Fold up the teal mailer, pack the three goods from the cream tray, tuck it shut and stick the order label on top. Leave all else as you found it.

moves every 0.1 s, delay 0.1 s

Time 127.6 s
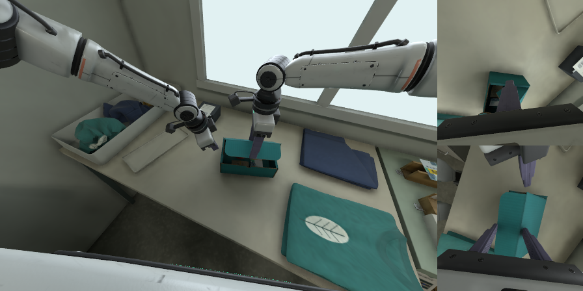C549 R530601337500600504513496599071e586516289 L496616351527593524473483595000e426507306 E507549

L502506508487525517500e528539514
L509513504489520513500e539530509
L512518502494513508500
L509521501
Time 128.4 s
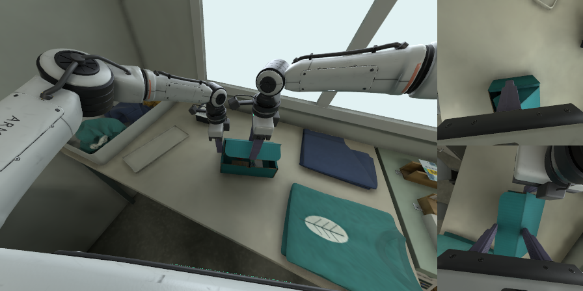C549 R530604338501600510512490599071e587516289 L501625354507600499512500599000e441529312 E507549

R501519512511500499500
R502518516508500499500
R502518518506500499500
R502518520505500499500e492508505
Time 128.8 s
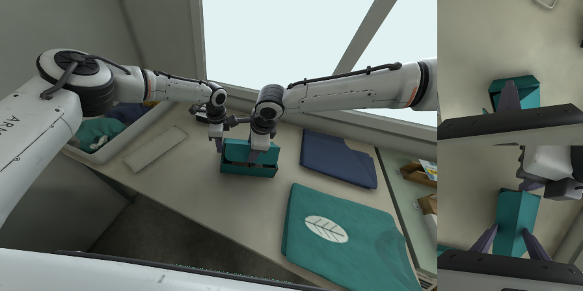C549 R530611342503596527511473596071e588517289 L500625354507600499512500599000e441529312 E507549

R502517516504500500500e493506504
R502516509503500500500e496507503
R501514501499500500500
R500512493491500501500
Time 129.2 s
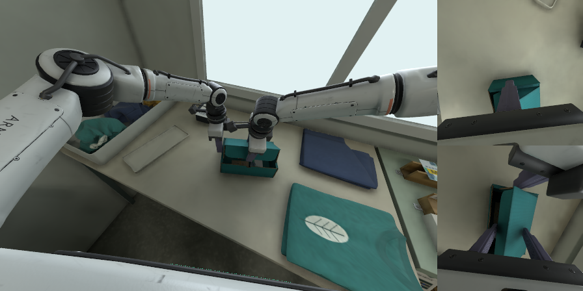C549 R531617348504594533511467594072e585520291 L501625354507600499512500599000e441529312 E507549

R500511488484500501500
R499512485481500502500
R499513484481500502500
R499515486484500502500
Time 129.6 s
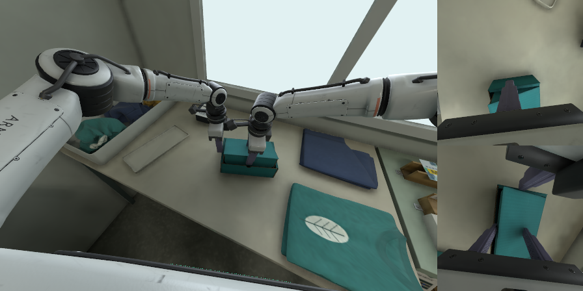C549 R530621344502599517512483598073e584524292 L501625354507600499512500599000e441529312 E507549

R499515491488500501500
R499510495
hold
R499504498
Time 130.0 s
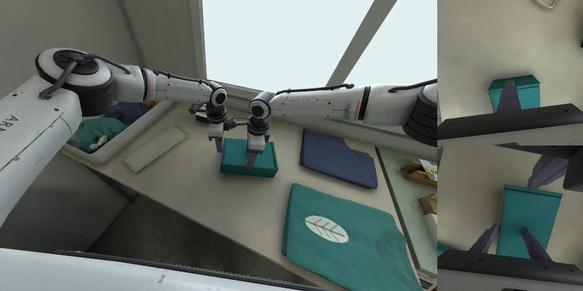C549 R530625341501600502512498599071e582530293 L501624354507600499512500599000e441529312 E507549

hold
hold
R504487498e504491498 L500489503501500501500
R510472499498499501460e510482495 L500471507503500500531
R521469503499500501460 L499462518510500499500
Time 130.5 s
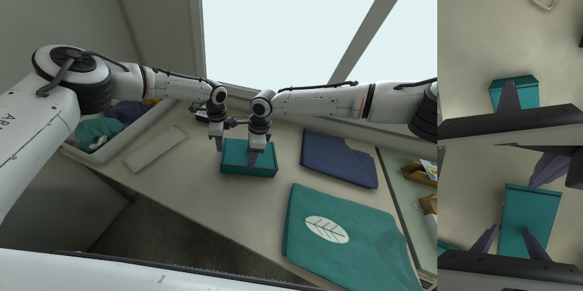C549 R531623340501600501512499599071e582528292 L500623353507600499513500599000e441528311 E507549

R531479504499500500460 L497467528516501498500e488471494
R540488507 L495476542523502497500e485476494
R545492509499500500460 L493482550528502496500e480489497
R546494508500500500460 L489488548529502495500e474502499
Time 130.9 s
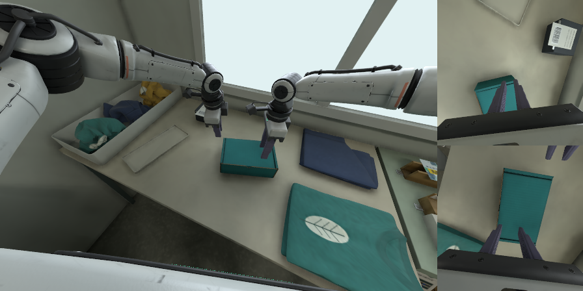C549 R546613343500600500512500599035e591523288 L499608368511596527514472595030e436517310 E507549

R545494507500500500469 L484494544529502495500e468512499
R542494507 L478500537527502496500e470516499
R538495507 L476503531525502496500e469519497
R530496505 L474506527524502496500e470528497
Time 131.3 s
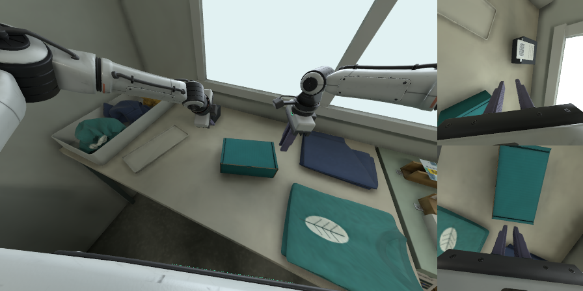C549 R565610346499600500512500599006e600523283 L491606386518576562513435575031e423520309 E507549

R516498503 L474506525524502496500e466541494
Re501500499 L473505525525502496500e465554490
L472507526525502496500
L472510527524502497500
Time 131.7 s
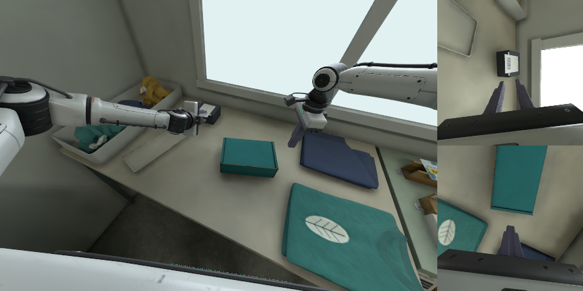C549 R571609347499600500512500599000e603523281 L480609397524549584510413548031e409537307 E507549

L479519524519501498500
L489529520512501499500
L496525513507501499500
L499511506
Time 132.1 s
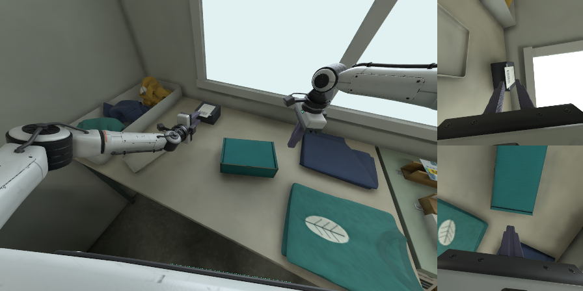C549 R571609347500600500512500599000e603523281 L473619406528528592508404526031e407558302 E507549

L500501502
hold
R500500500
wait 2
L501500500
hold
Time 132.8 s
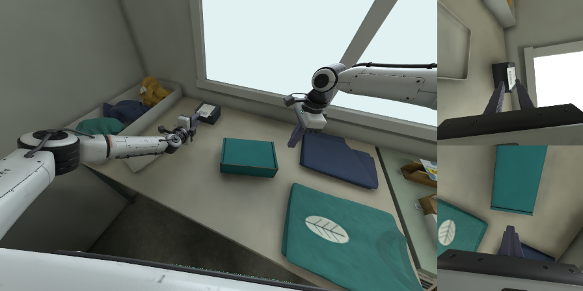C549 R571609347500600500512500599000e603523281 L473620407528526593507403525031e408562301 E507549

hold
L500501503
L504504515
L508507526
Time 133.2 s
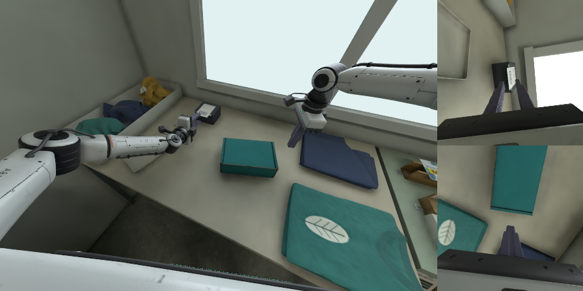C549 R571609347500600500512500599000e603523281 L473620408528526593507403525031e409562301 E507549

L509508527e532507508
L506506522e528505506
L503503512e516504502
L500502503499499500500e505502500
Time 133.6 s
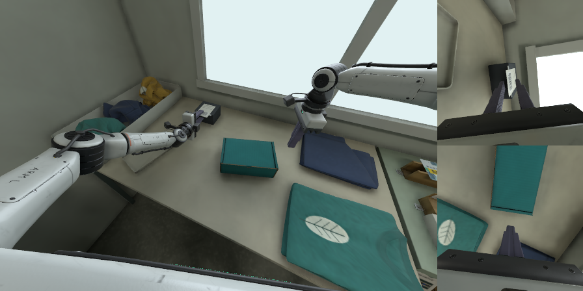C549 R571609347500600500512500599000e603523281 L476623417528526593507403524031e421565304 E507549

hold
L500500500500500500469
hold
hold
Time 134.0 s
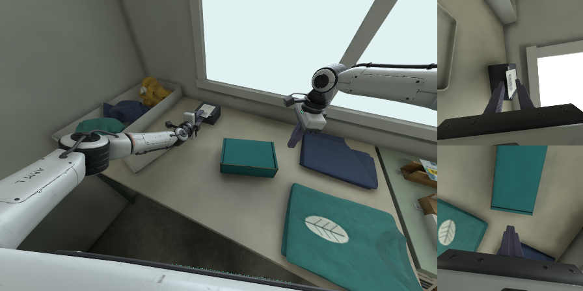C549 R571610347500600500512500599000e603523281 L476624419527526593507403525031e422566304 E507549

hold
hold
hold
hold
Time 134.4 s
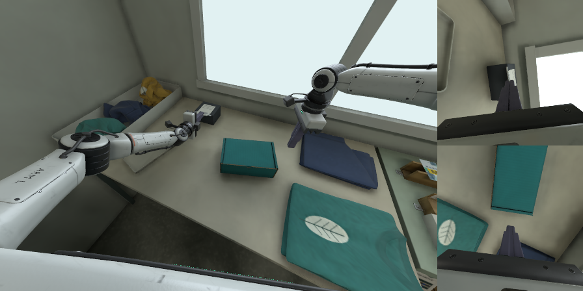C549 R571610347500600500512500599000e603523281 L476623419527525593508403524000e422566304 E507549

hold
L501482499
L502461498
L508456490499505500500e474466504
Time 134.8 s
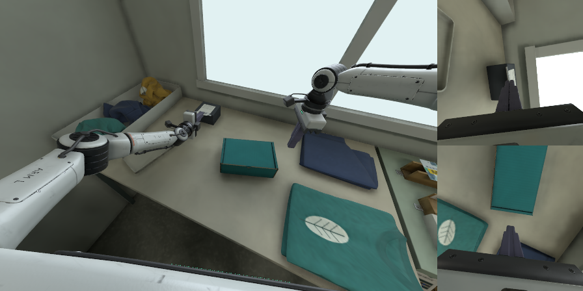C549 R571610346500600500512500599000e603523281 L476620419527526593508403524000e420564304 E507549

L514466482500511500500e474472500
L524478472500518499500e473485494
R500500500 L532486462500523499500e471498488
L536492456500525499500e474513484
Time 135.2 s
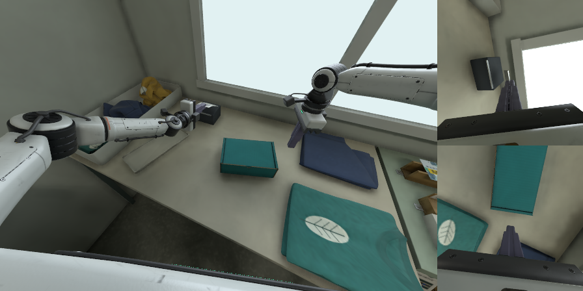C549 R571609347500600500512500599000e603523281 L483605411541526587511403524000e409552304 E507549

L536497455500526500500
L531501460500523500500
L523505466500519500500
L521505468501518500500
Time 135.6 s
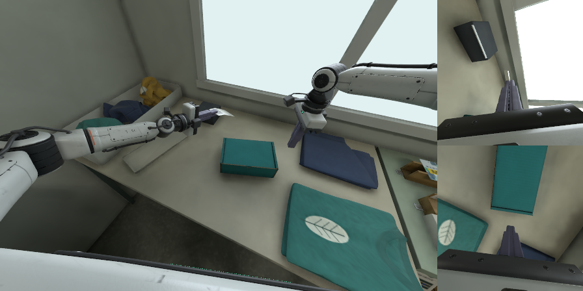C549 R571609346500600500512500599000e603523281 L497603393569526567518403519000e400562297 E507549

L525505463501521500500e509536483
L531505455500524499500
L534505452500526498500
L534506451500527499500
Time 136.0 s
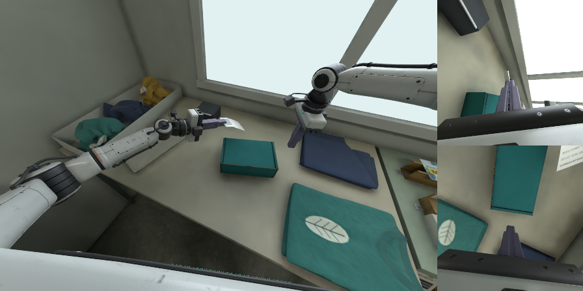C549 R571609346500600500512500599000e603523281 L508605376587526543523403512000e403577290 E507549

L532506451500527499500
L529505453500525500500
L519503469500516500500
L507501489
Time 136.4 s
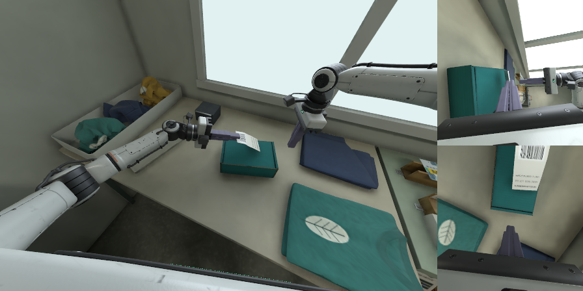C549 R571609346500600500512500599000e603523281 L522608355597525507525403502000e412581291 E507549

L500501498500501500500
L500500500
R498500500 L500501500
R480503502 L500507501
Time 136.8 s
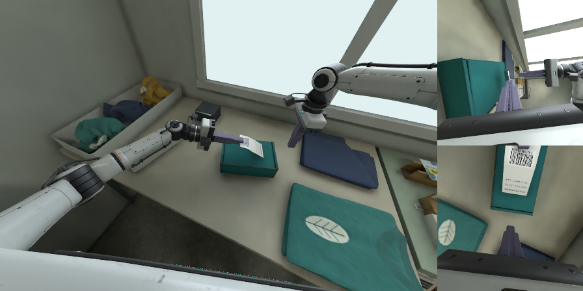C549 R571609346500600500512500599000e603523281 L523608352597525502525403501000e413581292 E507549

R459507505 L499515501
R449510507500501499500e468504520 L497518501
R449511507e465503519 L496518500
R456515505e468507516 L496517500
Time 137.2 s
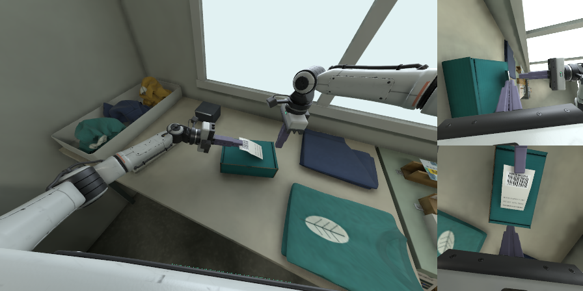C549 R556612348500600500512500599000e594525287 L523614353597525502525403501000e415583291 E507549

R466522503 L495517501
R480527502 L497511501
R492528501 L499504500
R499519500
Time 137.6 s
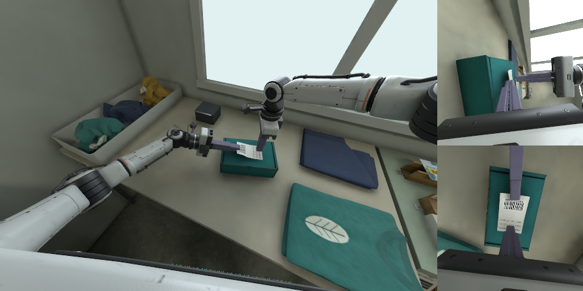C549 R541621350501600500513500599000e583530292 L521620353597525502525403501000e417585290 E507549

R500507501 L500500500500500500514
hold
hold
L500500500
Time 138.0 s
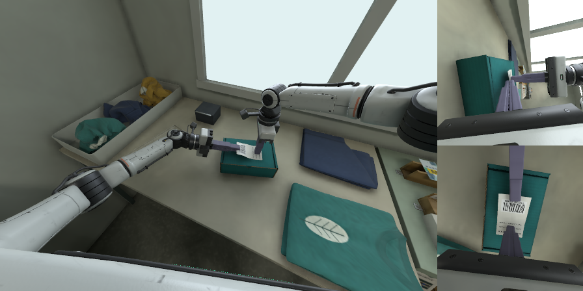C549 R541624351500600500513500599000e582532293 L521620353597525502525403500001e417585290 E507549

hold
hold
L490500501
L481498503
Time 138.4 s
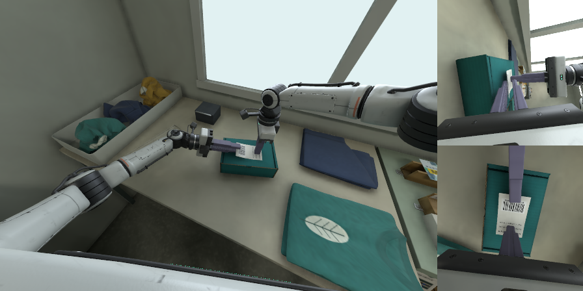C549 R541624351500600500513500599000e582532293 L521620353597525502525403500014e417585290 E507549

L473497505
L469495505
L464487505
R500504500 L462477505
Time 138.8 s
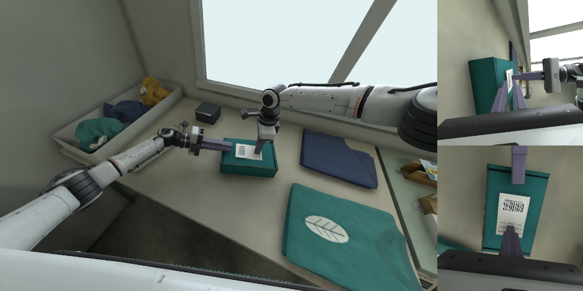C549 R541624351500600500513500599000e582532293 L510618354597525502525403500014e411584289 E507549

R497496500 L461472506
R491489501 L461471506500500500536
R480490503 L462469505
R473498503e478499506 L466471503
